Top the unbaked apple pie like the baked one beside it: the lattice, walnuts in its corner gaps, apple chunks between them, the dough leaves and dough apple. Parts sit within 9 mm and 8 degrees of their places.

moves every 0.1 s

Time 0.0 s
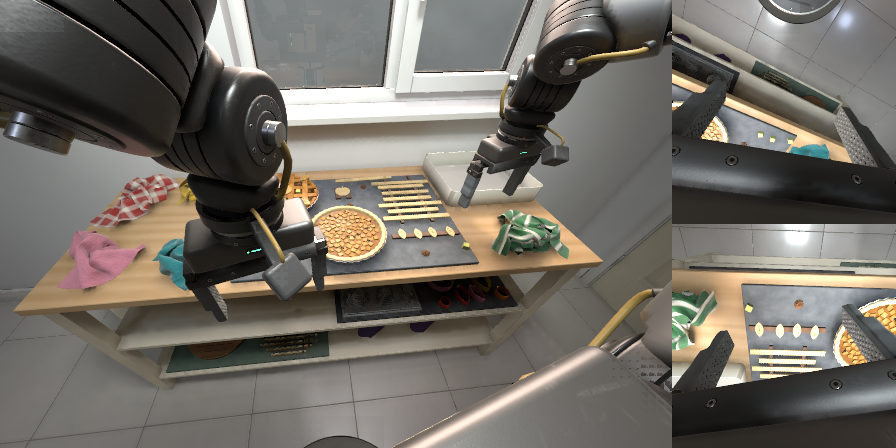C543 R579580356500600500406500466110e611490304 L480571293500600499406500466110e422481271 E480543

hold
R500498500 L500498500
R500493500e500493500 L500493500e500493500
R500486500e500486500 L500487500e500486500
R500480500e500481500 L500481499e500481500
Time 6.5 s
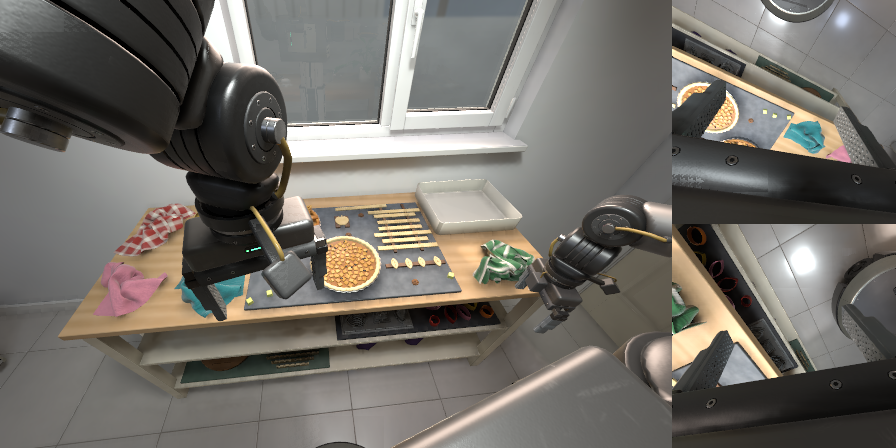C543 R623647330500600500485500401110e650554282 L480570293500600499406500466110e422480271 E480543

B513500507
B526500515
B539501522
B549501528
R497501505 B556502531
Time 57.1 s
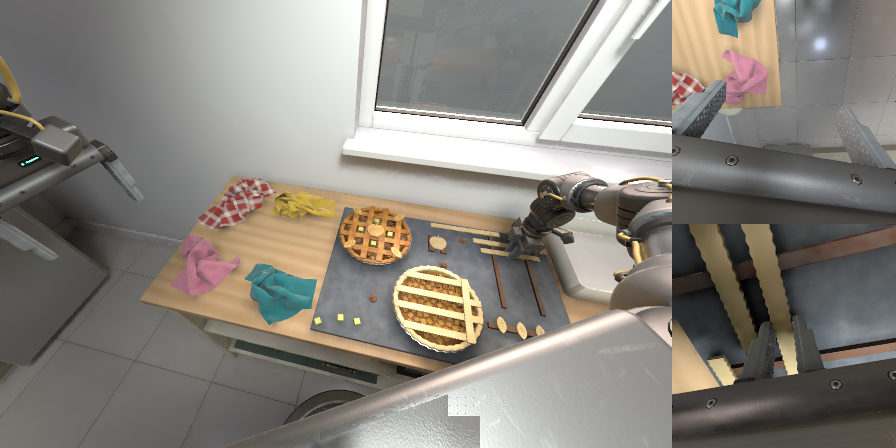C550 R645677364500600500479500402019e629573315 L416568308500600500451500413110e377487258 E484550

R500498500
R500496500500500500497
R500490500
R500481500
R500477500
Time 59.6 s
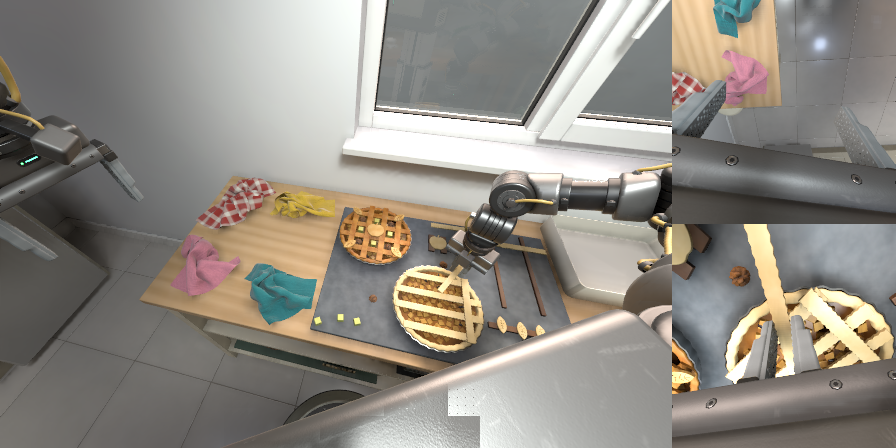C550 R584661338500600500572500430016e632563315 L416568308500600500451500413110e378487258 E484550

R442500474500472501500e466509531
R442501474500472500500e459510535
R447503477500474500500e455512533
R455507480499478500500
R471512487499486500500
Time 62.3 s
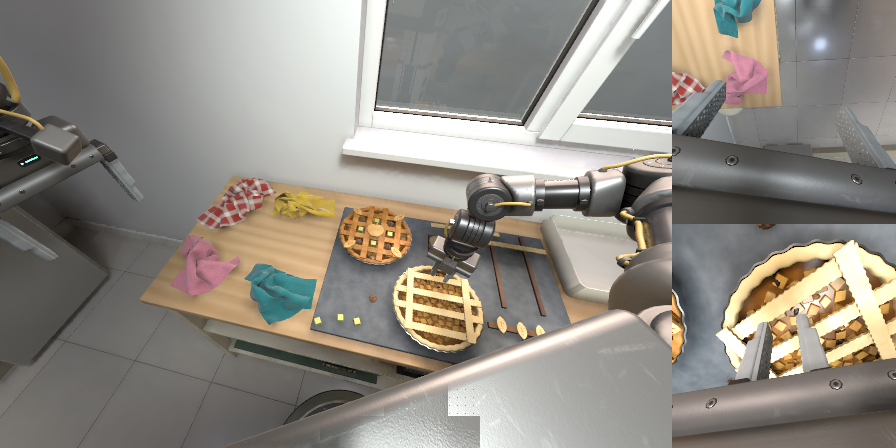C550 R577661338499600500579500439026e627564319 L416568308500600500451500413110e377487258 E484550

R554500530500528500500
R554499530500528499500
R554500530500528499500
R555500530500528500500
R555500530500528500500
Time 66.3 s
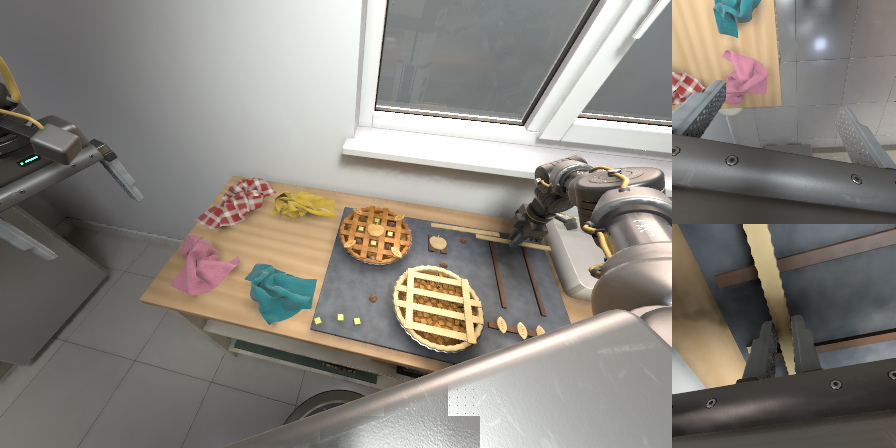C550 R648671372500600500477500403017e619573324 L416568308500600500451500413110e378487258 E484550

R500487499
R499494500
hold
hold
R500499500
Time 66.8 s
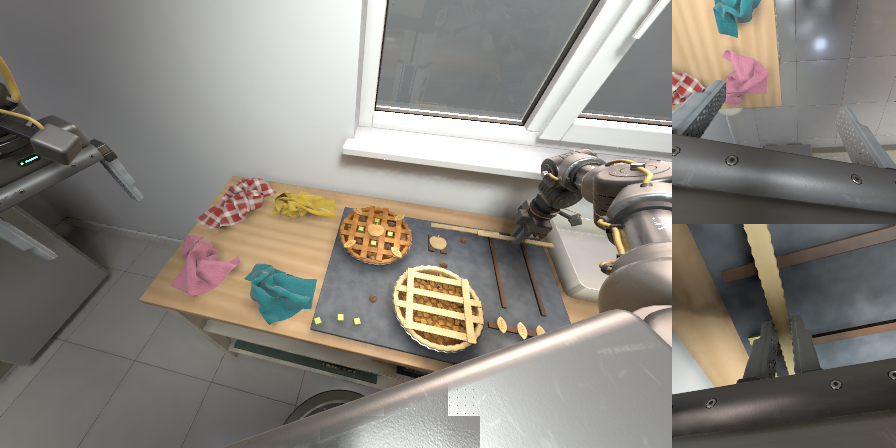C550 R648667372500600500477500403016e622570322 L416568308500600500451500413110e378487258 E484550

R500497499500499500500
R498492498500498500500
R491488493500494500500
R480487484500488500500
R468489474500480500500e534485467
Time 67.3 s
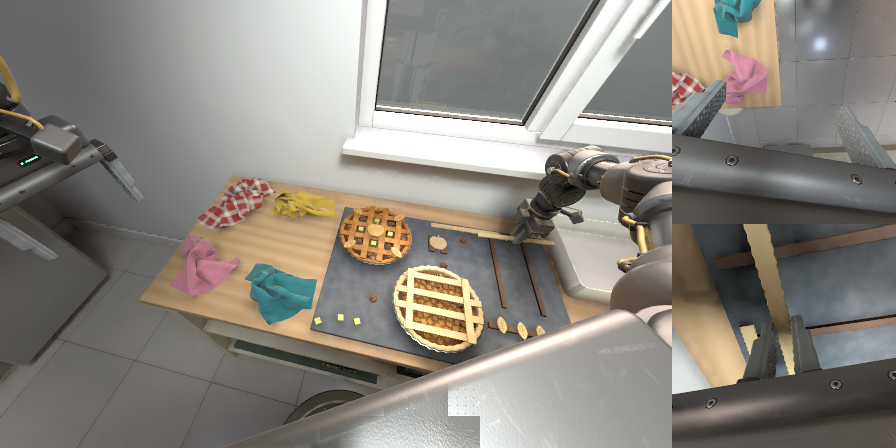C550 R644663369500600500486500401016e629565317 L416568308500600500451500413110e378487258 E484550

R458492466500473500500e531490465
R452495463500469500500e524492470
R449499461500467500500e516493480
R448500461499467501500
R447501460499467501500
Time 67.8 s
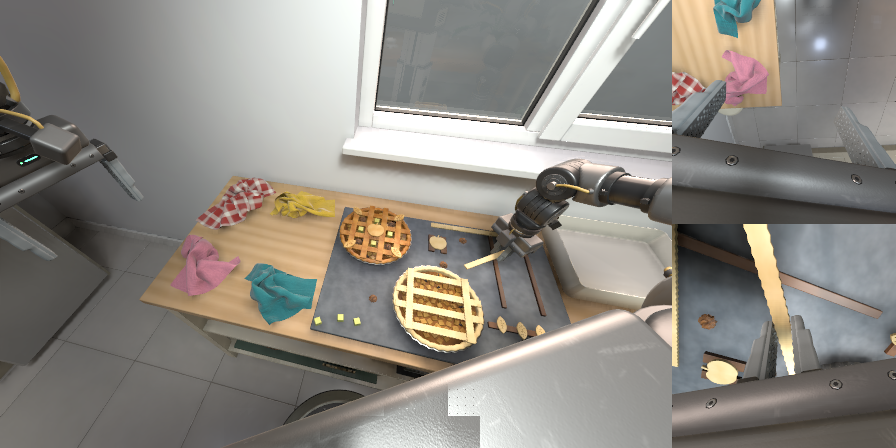C550 R620661351501600501539500408016e640560303 L416568308500600500451500413110e378487258 E484550

R448501459499467501500 L500500500
R448501459499467501500
R448501459499467500500
R448501459499467500500
R451503462499469501500
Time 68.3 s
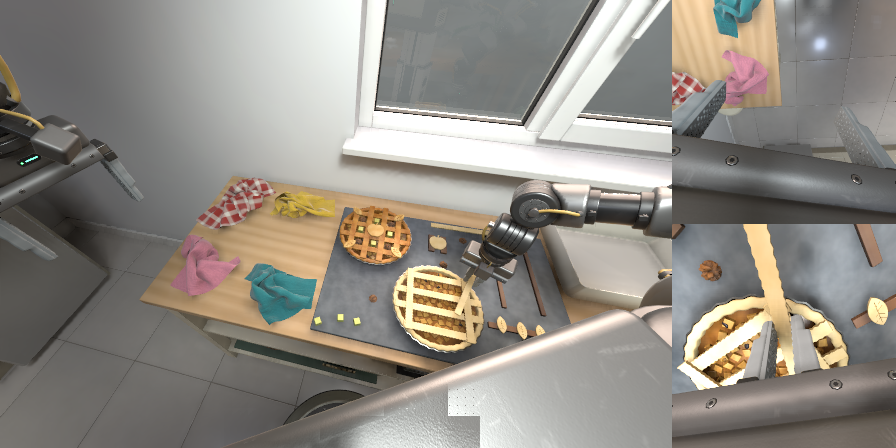C550 R592661330501600500584500446016e639563305 L416568308500600500451500413110e378487258 E484550

R455506465499471501500e481511523
R466510474500478500500e482513521
R479513485500487500500e486513514
R491515493499495500500
R498512498
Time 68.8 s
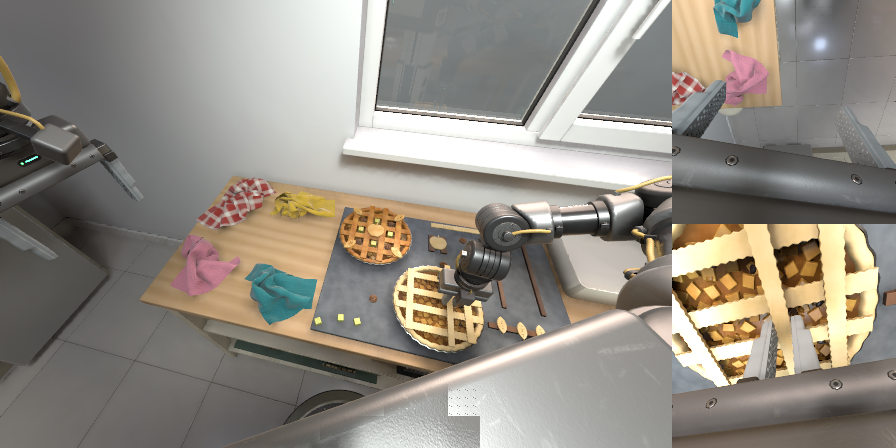C550 R577667319500600500597500477016e631570314 L416568308500600500451500413110e378487258 E484550

R500508499
R500505500
R499503500501500501510 L499500499
hold
R500500500500500500500
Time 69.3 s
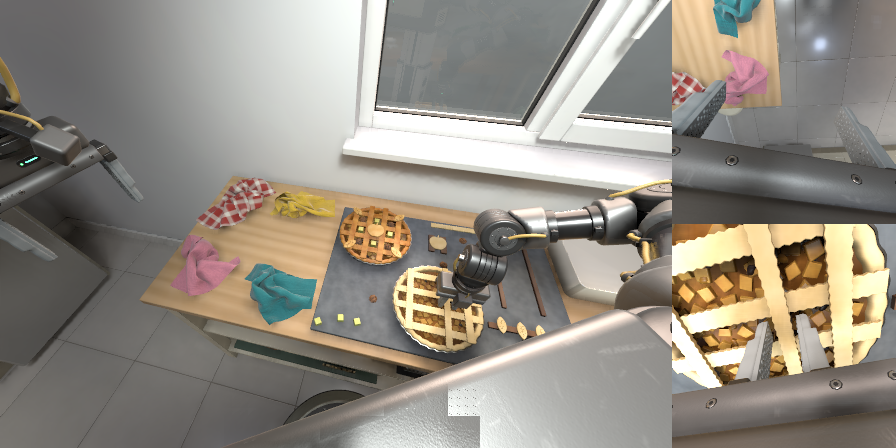C550 R577669319500600500597500477026e631571313 L416568307500600500451500413110e378487258 E484550

hold
hold
hold
R500495499 L500500500
R501490501
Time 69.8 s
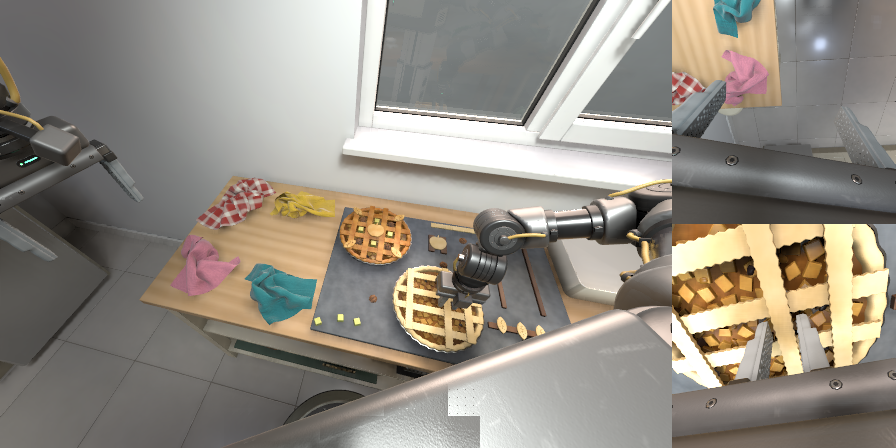C550 R577669319500600500597500477026e631571313 L416568307500600500451500413110e377487258 E484550

R504484507500504500500
R507482516500510500500
R514485530500519500500
R519491543500527500500
R522496550500531500500
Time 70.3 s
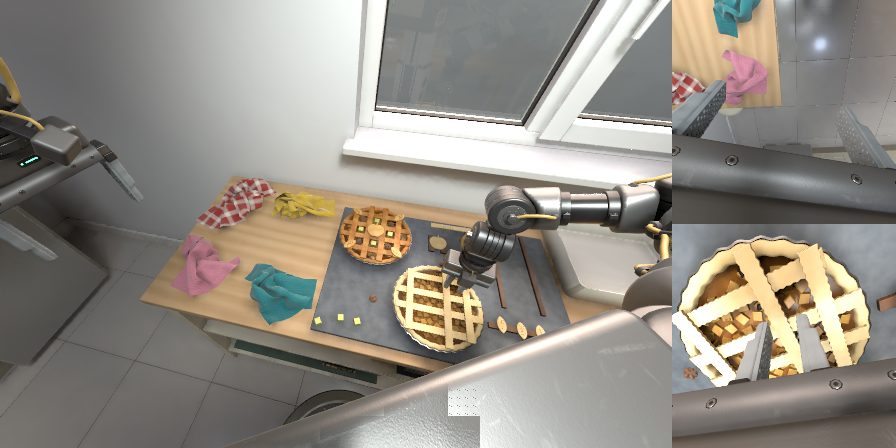C550 R583662331500600500588500453026e634565312 L416568308500600500451500413110e378487258 E484550

R523499552500532500500
R523500553500533500500
R523499553500533500500e489498513 L500500500
R523499553500533499500e486499515
R523500553501532499500e483501517
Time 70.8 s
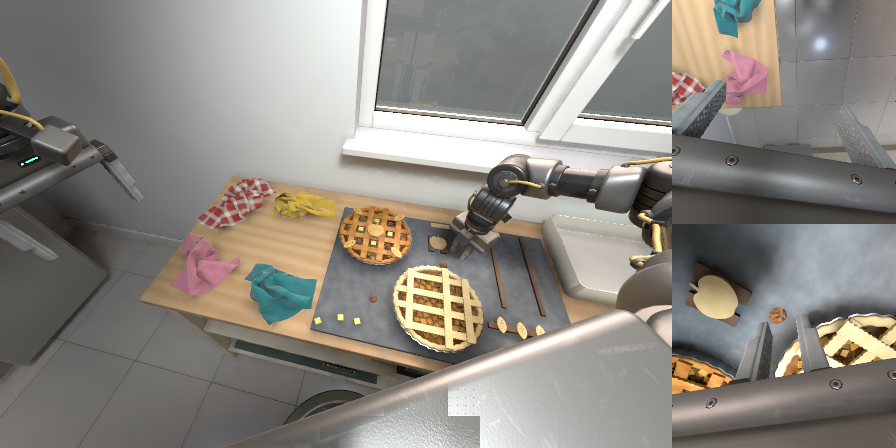C550 R595661358500600499547500411026e629564317 L416568308500600500451500413110e377487258 E484550

R523500553501533499500
R523500552500532500500
R521502549500530500500
R519504545500528499500
R515506536500522499500e458506525
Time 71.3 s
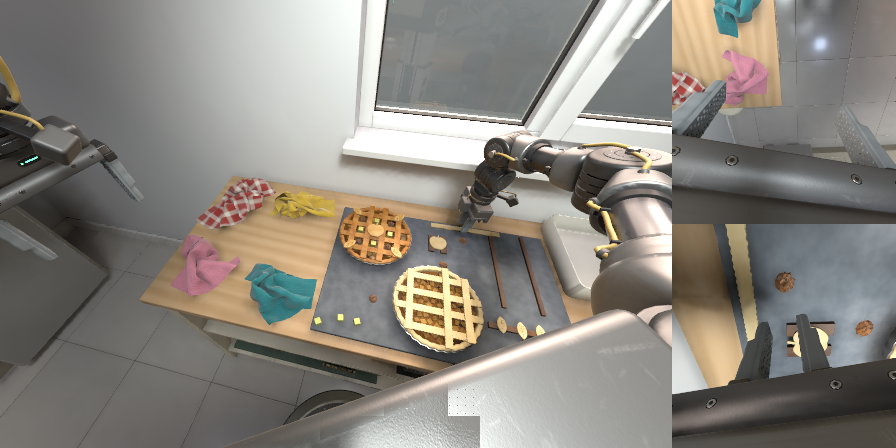C550 R607662384499600499491499400026e613568330 L416568308500600500451500413110e377487258 E484550

R511508526501516499500e462508521
R507507515501509499500e473508513
R503508506501504499500
R502505502
hold
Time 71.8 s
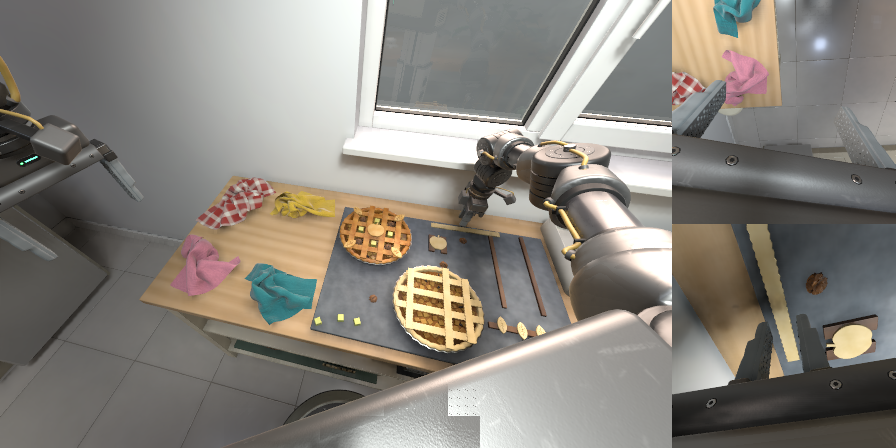C550 R610665392500600500475500403026e601571336 L416568308500600500451500413110e378487258 E484550

hold
hold
R504501500499500499500
R510504500499500498500
R515514499499500497500
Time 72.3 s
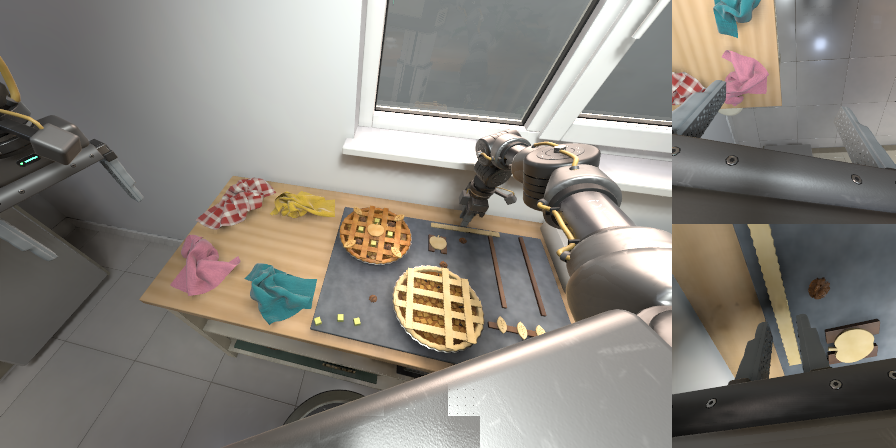C550 R611666392501600499476500403026e598572337 L416568308500600500451500413110e378487258 E484550

R517522498499500497500
R511523499500500498500
R504518501
R501514500
R500510500500500500497
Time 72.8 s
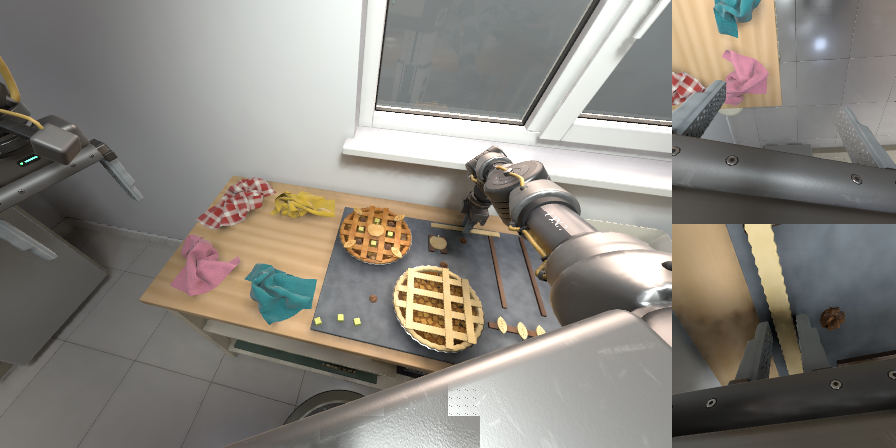C550 R617676391504600499476500403026e589583337 L416568308500600500451500413110e378487258 E484550

R500505501
R500503501
R500502500
hold
hold
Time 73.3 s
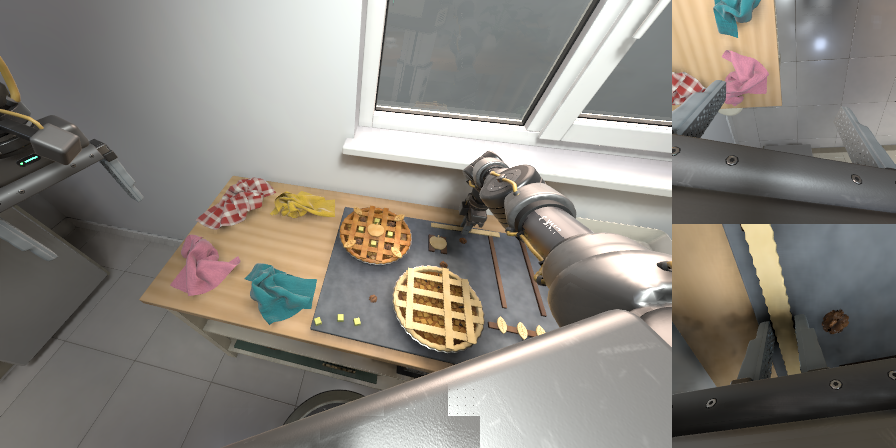C550 R617678391504600499476500403023e588584337 L416568308500600500451500413110e378487258 E484550

R501500500500500500497
hold
R500500500500500500497
hold
hold
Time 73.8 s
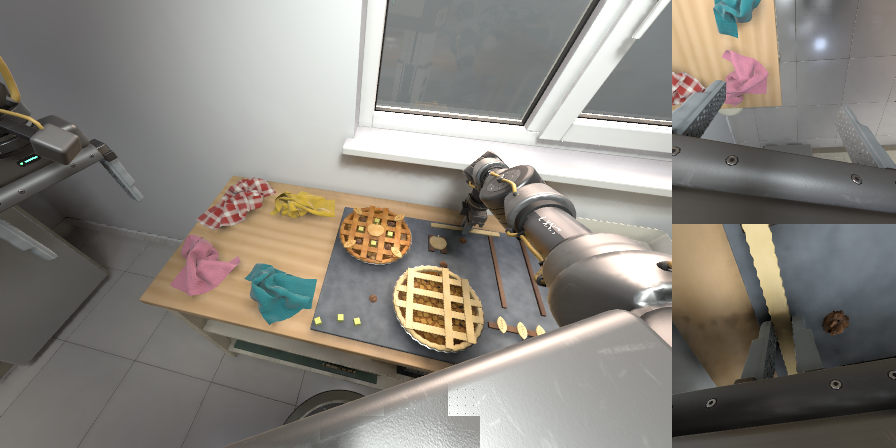C550 R617678391504600499476500403018e588585337 L416568308500600500451500413110e378487258 E484550

R500498500500500500497
R500495500
R500490500
R500485500e511483502
R500479499500500500497e523473501
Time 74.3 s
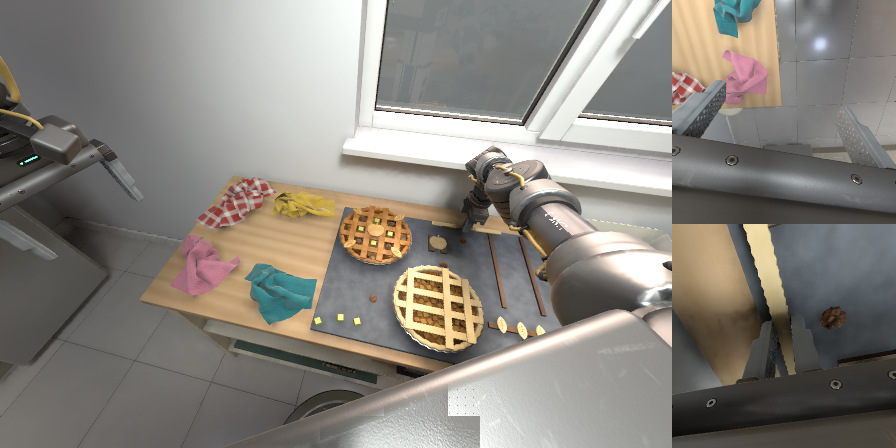C550 R617674391504600499475500403017e590581338 L416568308500600500451500413110e378487258 E484550

R500475499500500501500
R500479500501500503500
R499487500501500503500
R499494500500499502500
hold
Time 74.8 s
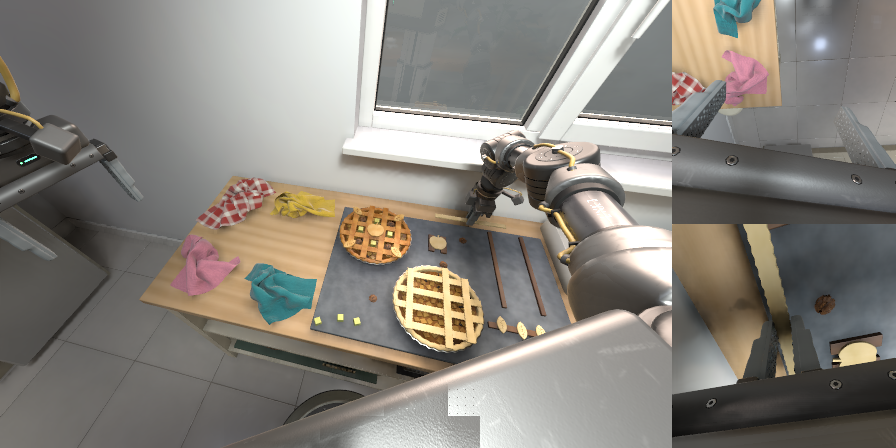C550 R617666392501600500476500403016e599571337 L416568308500600500451500413110e377487258 E484550

R500500500500500501500
hold
R500499499
R499496497500499500500
R496492493500497500500
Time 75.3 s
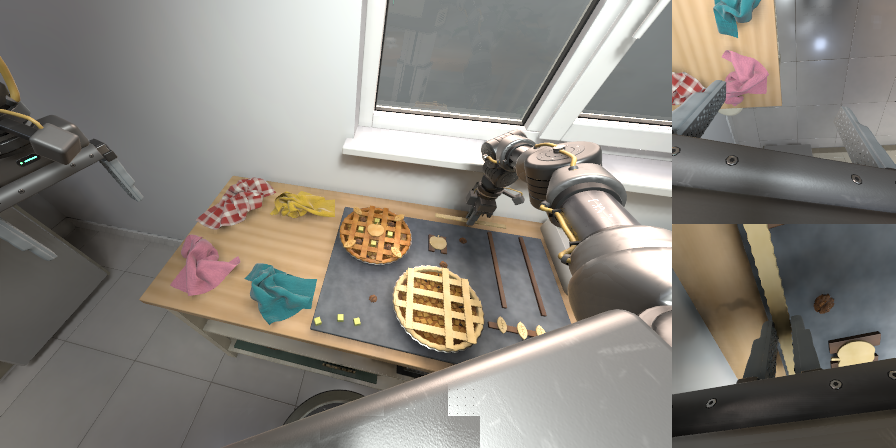C550 R616665391500600500477500403016e601571336 L416568308500600500451500413110e378487258 E484550

R489490484500490500500
R481489474500483500500
R473492462500476500500e544488472
R467495454500470500500
R464498449500467500500
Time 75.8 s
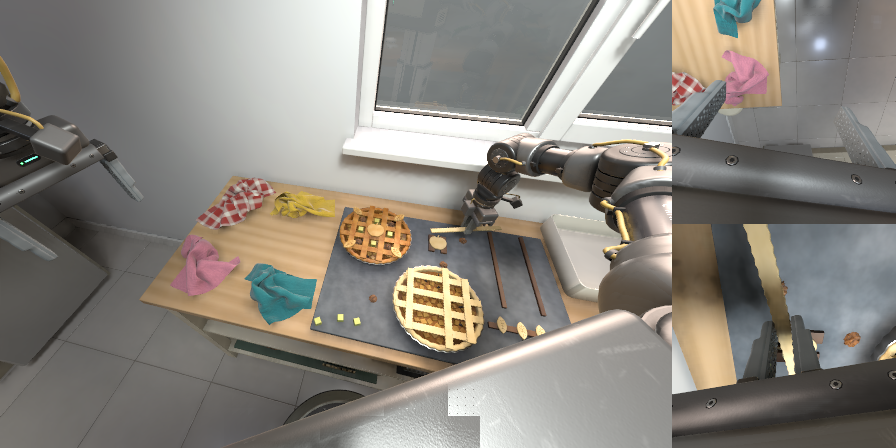C550 R605661376501600500510500401016e621563325 L416568308500600500451500413110e377487258 E484550

R462500448499467501500
R462501447499467501500
R462501447499466500500
R462501446499466500500
R462501447499466501500e497501502
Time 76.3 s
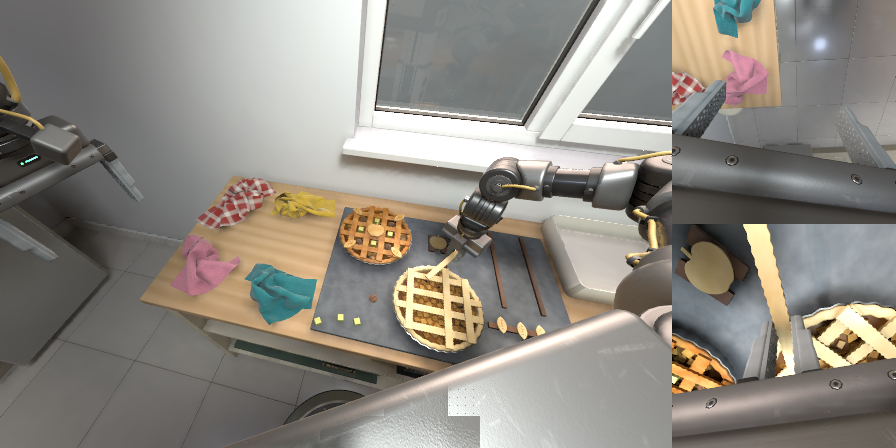C550 R586661349501600501565500424016e628563318 L416568308500600500451500413110e378487258 E484550

R462501447499466501500
R463501449499467500500
R467505452499470500500
R471508460499475500500
R481512473499484500500
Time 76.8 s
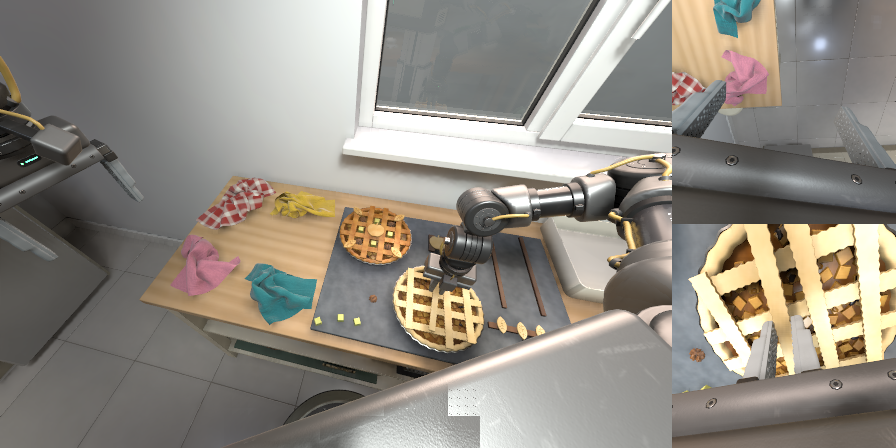C550 R568663325500600500595500470016e622567323 L416568308500600500451500413110e378487258 E484550

R491515487499492500500
R497514495
R500510499500499501500
R500506500
R500503500500500500510
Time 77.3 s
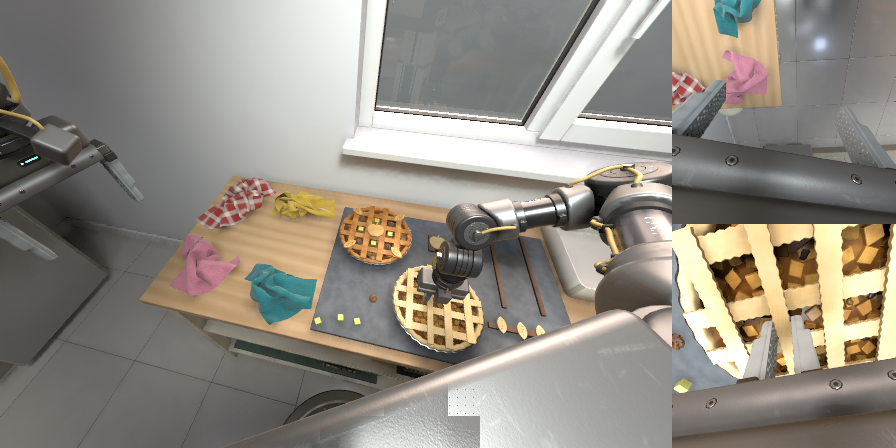C550 R566669321500600500597500477016e620572324 L416568308500600500451500413110e377487258 E484550

R499502500
hold
hold
hold
R500499500
hold
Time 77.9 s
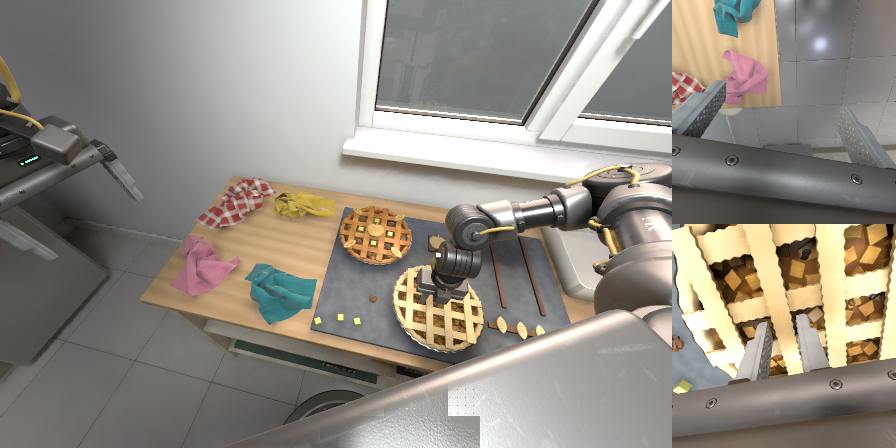C550 R565669321500600500597500477026e619572324 L416568308500600500451500413110e377487258 E484550

hold
hold
R501496500
R501492501500500500507
R504486505500502500500
R508482512500506500500
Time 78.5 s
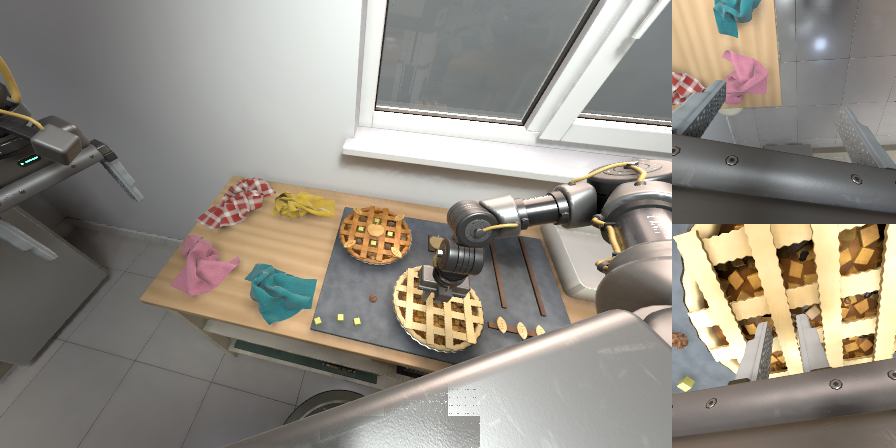C550 R566666322500600500597500476028e621570324 L416568308500600500451500413110e378487258 E484550

R517485525500511500500
R524490537500516500500
R530495545500519500500e513486491
R531499547500520500500
R529502545500519500500
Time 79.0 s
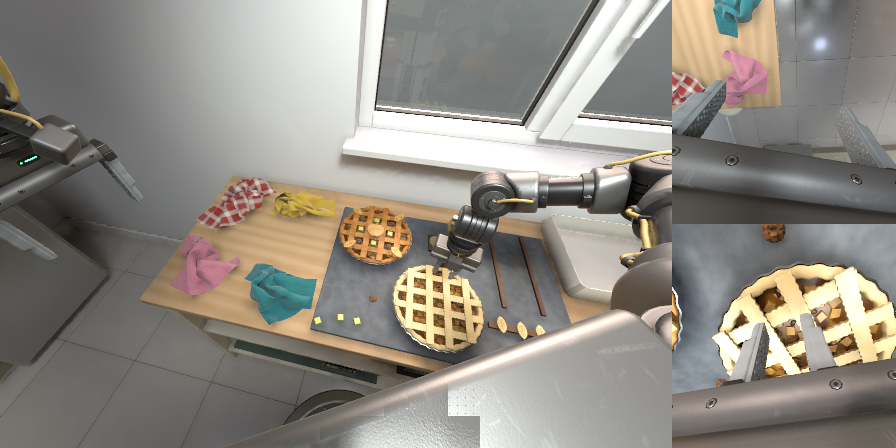C550 R579661341500600500586500450033e627563319 L416568308500600500451500413110e377487258 E484550

R525503539500517500500
R520505530501513499500
R514508521501509499500
R508508512501505500500
R503507505500503500500
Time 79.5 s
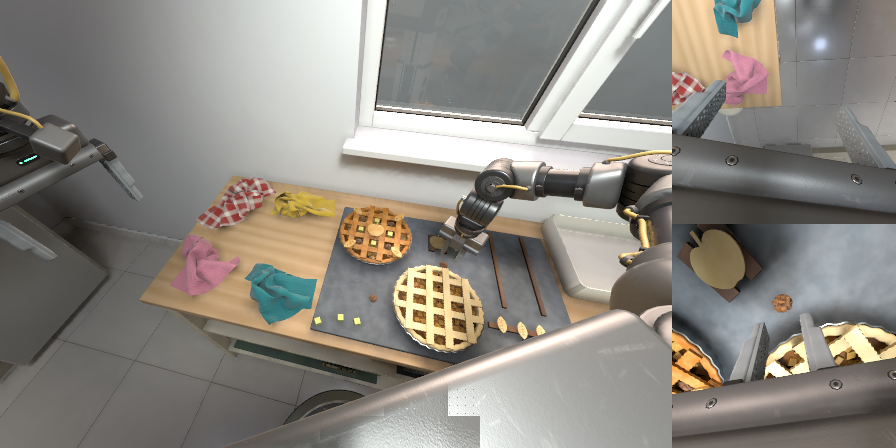C550 R588664355500600500574500433033e626564320 L416568308500600500451500413110e378487258 E484550

R501504501
hold
hold
hold
hold
R499505500
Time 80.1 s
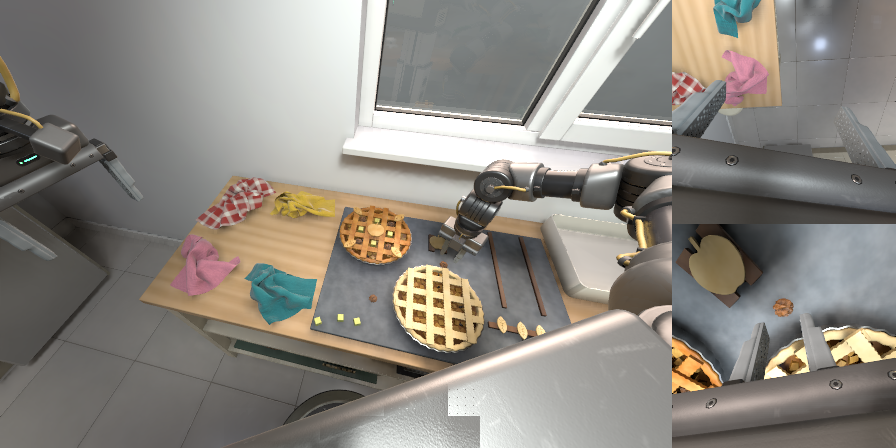C550 R588665356500600500573500432033e626564320 L416568308500600500451500413110e378487258 E484550

R499510500
R499519500
R500524500
R500522500
R500516500
